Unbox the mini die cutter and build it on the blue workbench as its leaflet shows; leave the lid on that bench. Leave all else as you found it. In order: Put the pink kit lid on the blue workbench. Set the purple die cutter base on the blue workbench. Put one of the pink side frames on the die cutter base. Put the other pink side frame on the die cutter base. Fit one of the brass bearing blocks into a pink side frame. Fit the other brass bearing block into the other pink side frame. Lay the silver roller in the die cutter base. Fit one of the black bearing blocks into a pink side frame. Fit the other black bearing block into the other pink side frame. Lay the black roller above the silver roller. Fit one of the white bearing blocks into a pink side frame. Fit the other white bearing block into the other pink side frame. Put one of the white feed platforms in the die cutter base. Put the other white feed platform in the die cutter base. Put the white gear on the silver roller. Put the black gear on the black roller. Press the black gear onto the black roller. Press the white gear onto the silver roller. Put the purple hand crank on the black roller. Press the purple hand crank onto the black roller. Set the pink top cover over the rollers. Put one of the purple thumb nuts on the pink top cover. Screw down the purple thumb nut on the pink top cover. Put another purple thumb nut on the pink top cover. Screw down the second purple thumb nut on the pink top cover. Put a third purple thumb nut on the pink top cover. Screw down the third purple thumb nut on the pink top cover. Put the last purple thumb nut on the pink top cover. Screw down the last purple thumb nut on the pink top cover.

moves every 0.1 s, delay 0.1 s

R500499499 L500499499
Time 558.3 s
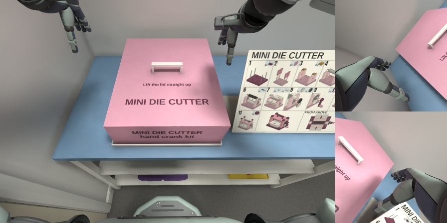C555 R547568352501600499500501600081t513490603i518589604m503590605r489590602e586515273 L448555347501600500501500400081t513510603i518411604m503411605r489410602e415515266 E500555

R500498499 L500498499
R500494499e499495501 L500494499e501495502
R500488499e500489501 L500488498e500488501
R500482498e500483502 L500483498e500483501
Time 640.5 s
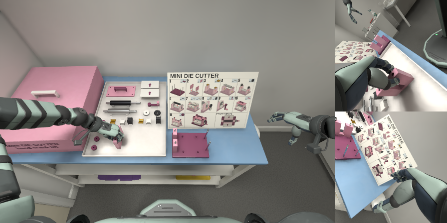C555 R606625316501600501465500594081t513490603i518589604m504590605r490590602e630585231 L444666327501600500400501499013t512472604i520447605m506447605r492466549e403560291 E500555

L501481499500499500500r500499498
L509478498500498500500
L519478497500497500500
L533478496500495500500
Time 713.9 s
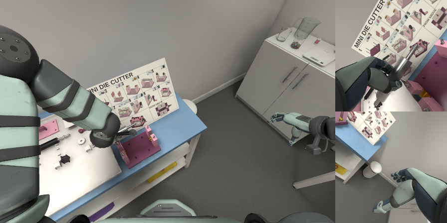C555 R605627316500600501465499594081t513490603i518589604m504590605r490590602e628585230 L448646323499600500544501410023t513482605i518446606m504446606r490448602e439535300 E500555

hold
hold
hold
hold
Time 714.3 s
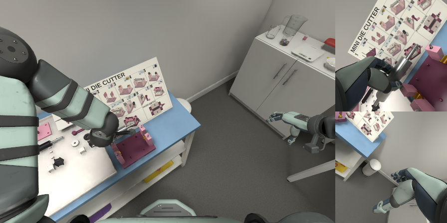C555 R605626316501600501465500594081t513490603i518589604m504590605r490590602e631585230 L449647323500600500545500410023t513482604i518446606m504446606r490448602e441535298 E500555

hold
hold
hold
hold
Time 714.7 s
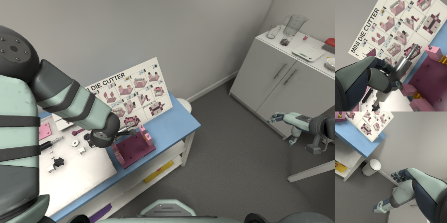C555 R605626316501600501465499594081t513490603i518589604m504590605r490590602e629585231 L449646323500600500544500410023t513482605i518446606m504446606r490448602e440535299 E500555

hold
hold
L510498498
L521498498
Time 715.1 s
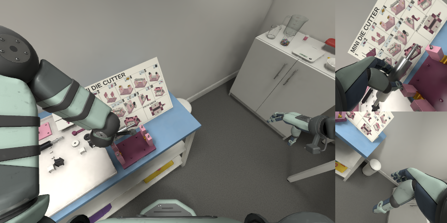C555 R606626316501600501465500594081t513490603i518589604m504590605r490590602e630585230 L450647323500600500544500410023t513482604i518446606m504446606r490448602e443535299 E500555

L528503498
L529509498
L523513498
L515512499
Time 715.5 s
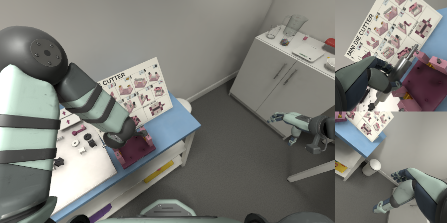C555 R605626316501600501465500594081t513490603i518589604m504590605r490590602e629585231 L461650323500600500544500410023t513482604i518446606m504446606r490448602e455539302 E500555

L507506499
hold
hold
hold
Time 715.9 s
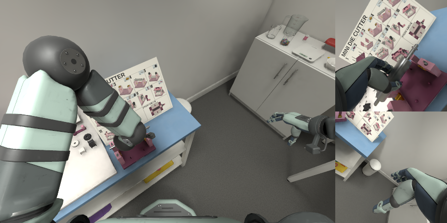C555 R605626316501600501465500594081t513490603i518589604m504590605r490590602e629585230 L464653323500600500544500410023t513482604i518446606m504446606r490448602e458541302 E500555

hold
hold
hold
hold
hold
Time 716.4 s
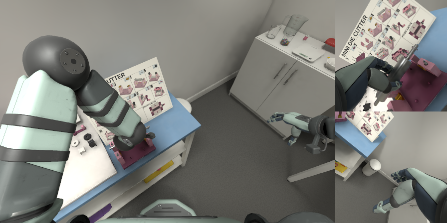C555 R605626316501600501465500594081t513490603i518589604m504590605r490590602e629585231 L464652323500600500544500410023t513482604i518446606m504446606r490448602e458541302 E500555

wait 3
L497508499501501498500
L496518499502502496500
L497523499
L498525500t501482495i499513495m500502499
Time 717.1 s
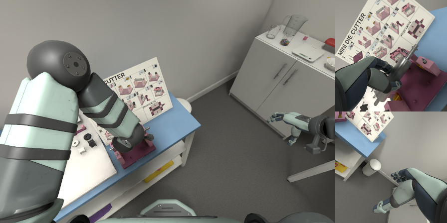C555 R605626316501600501465500594081t513490603i518589604m504590605r490590602e629585231 L463658323503600501543500410023t513482604i518446606m504446606r490448602e456548305 E500555

L499526500
L499525499
L499520498
L499516498
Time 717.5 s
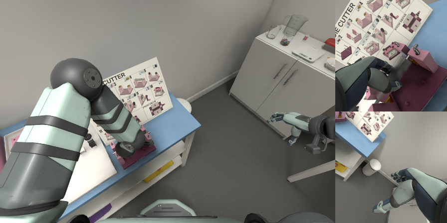C555 R605626316501600501465500594081t513490603i518589604m504590605r490590602e629585230 L463669323503600501543500410023t513482604i518447605m504447606r490448602e458559308 E500555

L499511499
L499508499
hold
hold
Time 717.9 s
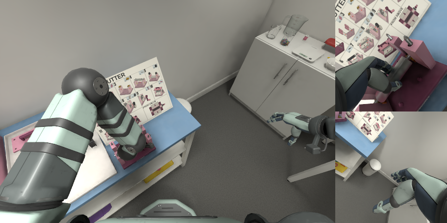C555 R605626316501600501465500594081t513490603i518589604m504590605r490590602e629585230 L463675323503600501543500410023t513482604i518446605m504447606r490448602e459563308 E500555

hold
L499500499t501487498i499509498m500501500r500502499
Lt500496499i500503499r500501500
Lt500501500i501500500m500499500r500499500
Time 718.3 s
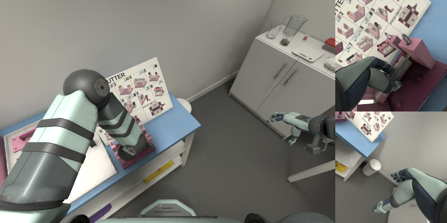C555 R605626316501600501465500594081t513490603i518589604m504590605r490590602e629585231 L463675323503600501543500410024t513482605i518446606m504447606r490448602e459563308 E500555

Li500499500
Lt500501500m500498500r500499500
Li500499500r500498500
Lt500503500i500497500m500496500r500496500
Li500496500
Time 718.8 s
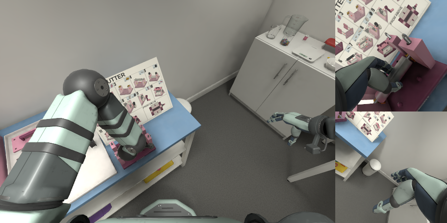C555 R605626316501600501465500594081t513490603i518589604m504590605r490590602e629585231 L463675323503600501543500410028t513484605i518444606m504445606r490446602e459563309 E500555

hold
Lt500499500i500497500m500496500r500495500
L499497499t500497500m500497500r500495500
L499490499t499496500
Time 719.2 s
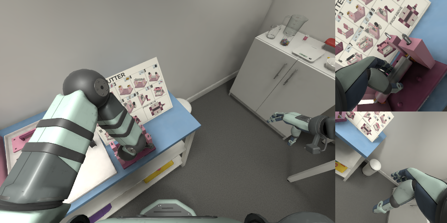C555 R605626316501600501465500594081t513490603i518589604m504590605r490590602e629585231 L463675323503600501543500410034t513486605i518440606m504440606r490442602e459562308 E500555

L500481499
L499473499t499497500
L499468498
L500466498e491469492
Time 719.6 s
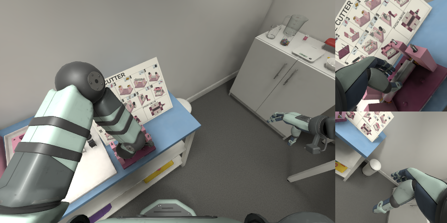C555 R605626316501600501465500594081t513490603i518589604m504590605r490590602e629585231 L463666323503600501543500410031t512482605i518439606m504439606r490439602e457552306 E500555

L499467498
L499474499
L499482499
L499491499
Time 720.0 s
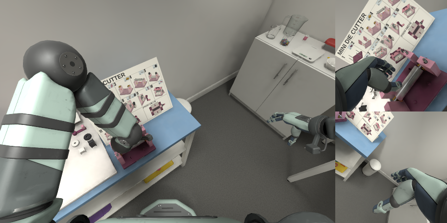C555 R605626316501600501465500594081t513490603i518589604m504590605r490590602e629585231 L464653323503600501543500410030t512482605i518439606m504439606r490439602e454542303 E500555

hold
hold
hold
hold
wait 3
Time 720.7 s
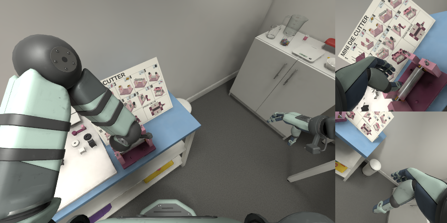C555 R605626316501600501465500594081t513490603i518589604m504590605r490590602e629585231 L463652323503600501543500410030t512482605i518439606m504439606r490439602e454541303 E500555

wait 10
L491498497500504500500t500501500r500499500
L481497495500509500500
L470496493499513500500
L463495491499517500500
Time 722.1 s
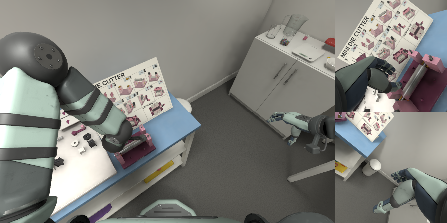C555 R605626316501600501465500594081t513490603i518589604m504590605r490590602e629585231 L456651321503600500532499405031t512483605i518439606m504439606r490438602e442539301 E500555

L462495490499518500500e422491474
L464495490500517500500e429493466
L465494491500517500500e435495458
L465494491500518500500e437501450
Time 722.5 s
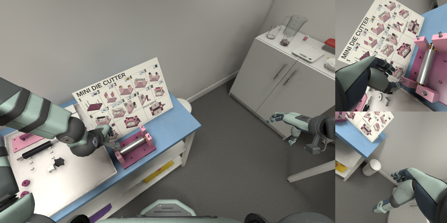C555 R606626316501600501465500594081t513490603i518589604m504590605r490590602e630585231 L441649318503600500508499400031t512483605i518439606m504439606r490438602e412536287 E500555

L464495491500520500500
L462496491500520500500
L461498491500520500500
L461499491501520501500
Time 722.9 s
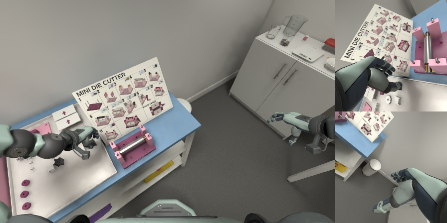C555 R606626316501600501465500594081t513490603i518589604m504590605r490590602e630585231 L425647315503600499480499402031t512483605i518439606m504439606r490438602e392537266 E500555

L461503490501519501500
L461508490500519501500
L461514491500519501500
L461519491500519501500
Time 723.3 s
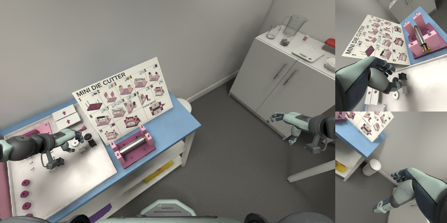C555 R606626316501600501465500594081t513490603i518589604m504590605r490590602e630585231 L408650312501600500453500412031t512483605i518439606m504439606r490438602e388540259 E500555

L460521490500519500500
L461521490500519500500
L462521491500519501500
L464520492500518501500
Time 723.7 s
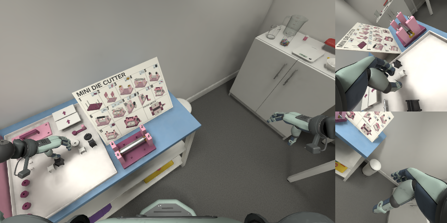C555 R606626316501600501465500594081t513490603i518589604m504590605r490590602e630585231 L391660308501600499430500428031t512483605i518439606m504439606r490438602e384551260 E500555

L469516492500515500500
L476512494500511500500
L486507496500506501500
hold
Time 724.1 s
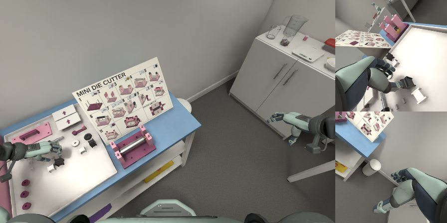C555 R606626316501600501465500594081t513490603i518589604m504590605r490590602e630585231 L380666306500600499419500441031t512483605i518439606m504439606r490438602e382561261 E500555

L500499499
L501499499500500500500
hold
hold
hold
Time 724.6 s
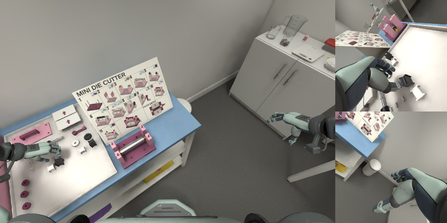C555 R606626316501600501465500594081t513490603i518589604m504590605r490590602e630585231 L380666306500600499419500442031t512483605i518439606m504439606r490438602e382561261 E500555

hold
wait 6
L500503499501505500500
L500506499501509500500
L499509498500513500500
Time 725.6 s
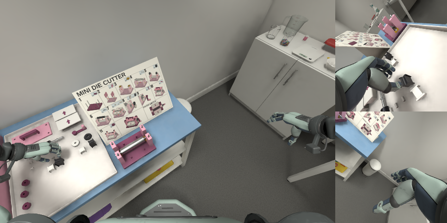C555 R606626316501600501465500594081t513490603i518589604m504590605r490590602e630585231 L380667306500600500416500446031t512483605i518439606m504439606r490438602e382563262 E500555

L499511498500515500500
L499514498500512499500
L500516498501507500500
L500517498501503500500
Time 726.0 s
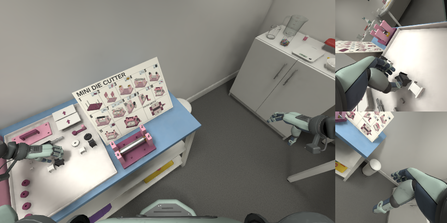C555 R606626316501600501465500594081t513490603i518589604m504590605r490590602e630585231 L380672305501600500408501461031t512483605i518439606m504439606r490438602e383570266 E500555

L500515499
L500510499
hold
hold
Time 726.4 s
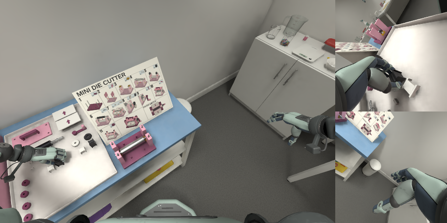C555 R606626316501600501465500594081t513490603i518589604m504590605r490590602e630585231 L380678305501600500407501463031t512483605i518439606m504439606r490438602e383575266 E500555

Lt500498500i500504500m499503500r500502500
Lt500494500i500506500m499506500r500505500
Lr500505500
Lt500498499i500503499m500502499r500505500
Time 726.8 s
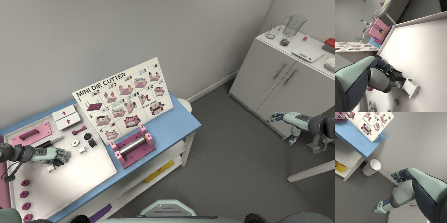C555 R606626316501600501465500594081t513490603i518589604m504590605r490590602e630585231 L380678305501600500407501463023t512479605i518443606m503443606r490442602e383575266 E500555

Lt501494499i499505499m500502499r500507500
Lt501489498i499507498m501503499r500507500
Lt501487497i499508498m500504499
hold
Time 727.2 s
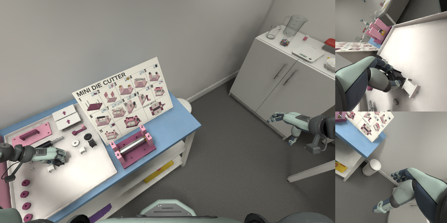C555 R606626316501600501465500594081t513490603i518589604m504590605r490590602e630585231 L380678305501600500407501463021t512478605i517445606m503444605r490449602e383575266 E500555

Lt501487496i500510497m500505498r500502500
hold
hold
hold
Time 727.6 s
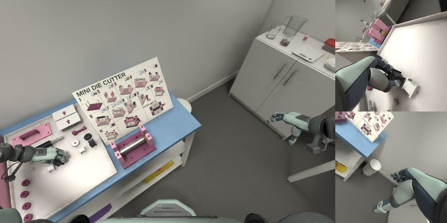C555 R606626316501600501465500594081t513490603i518589604m504590605r490590602e630585231 L380678305501600500407501463021t512478604i518445605m503444605r490451602e383575266 E500555

L501499499
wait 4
L500489499
L502479499
L511476500500499500500
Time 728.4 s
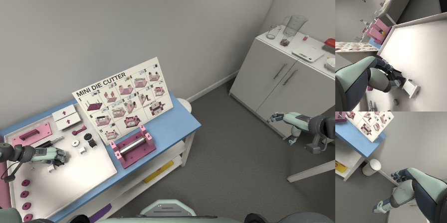C555 R606626316501600501465500594081t513490603i518589604m504590605r490590602e630585231 L380675305501600501407501463021t512478604i518445605m503444605r490451602e383570266 E500555

L522479501501498501500e501470497
L534480502502497501500e504467499
L544481502502496501500e507468503
L548481502502496501500
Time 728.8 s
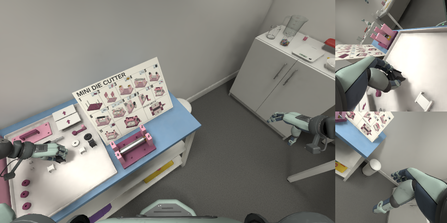C555 R606626316501600501465500594081t513490603i518589604m504590605r490590602e630585231 L391666306500600502409501460020t512478604i518445605m503444605r490451602e385557266 E500555

L549481502503496501500
L549481503503496501500
L549481503503495501500
L548482503502495501500
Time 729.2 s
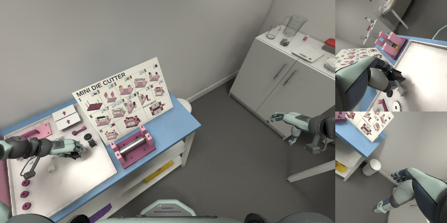C555 R606626316501600501465500594081t513490603i518589604m504590605r490590602e630585231 L412658308497600506411500454020t512478604i518445605m503444605r490451602e389545268 E500555

L549482503502496501500
L549482503503496501500e511486507
L548482503503496501500e512488508
L546482502502496501500e516488513
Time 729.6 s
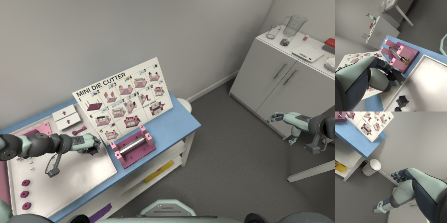C555 R606626316501600501465500594081t513490603i518589604m504590605r490590602e630585231 L433651310495599509415500448020t512478604i518445605m503444605r490451602e395539271 E500555

L542485502502496501500e518490516
L529497502e512500517
L515508501501499500500e505510515
L505508500e501509509
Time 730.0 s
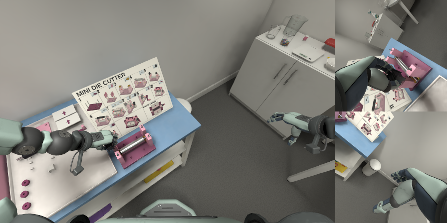C555 R605626316501600501465500594081t513490603i518589604m504590605r490590602e629585231 L448647311492599511417500444020t512478604i518445605m503444605r490451602e399538278 E500555

Le500504502
hold
hold
hold
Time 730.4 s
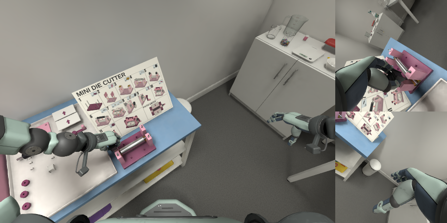C555 R606626316501600501465500594081t513490603i518589604m504590605r490590602e630585231 L449648311493599512417500444020t512478604i518445605m503444605r490451602e400539278 E500555

hold
L498500499
L498500499
hold
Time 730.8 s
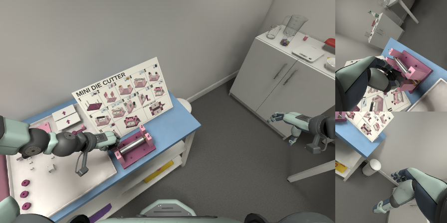C555 R606626316501600501465500594081t513490603i518589604m504590605r490590602e630585231 L449648311493599512417500444020t512478604i518445605m503444605r490451602e400539278 E500555

hold
hold
hold
L499500499
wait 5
Lm500504500
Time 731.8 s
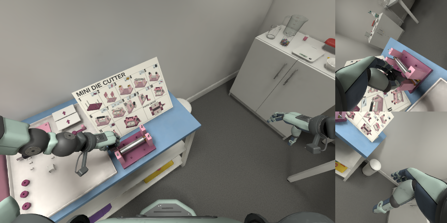C555 R606626316501600501465500594081t513490603i518589604m504590605r490590602e630585231 L449648311493599512417500444020t512478604i518445605m503444605r490451602e400539278 E500555

hold
hold
hold
L500500499t500489497i500508498m500504498
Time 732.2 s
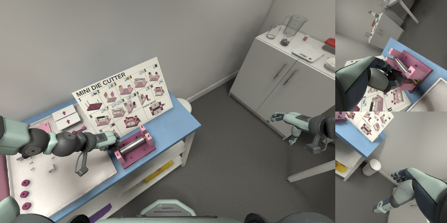C555 R606626316501600501465500594081t513490603i518589604m504590605r490590602e630585231 L449648311493599512417500444020t512478604i518445605m503444606r490451602e400539278 E500555

L499502500500499500500t500490498i500507498m500503498
L499504500t500491498
L499505500500499500500t501490498
L499505500500499499500t501488497i499508498m500504499
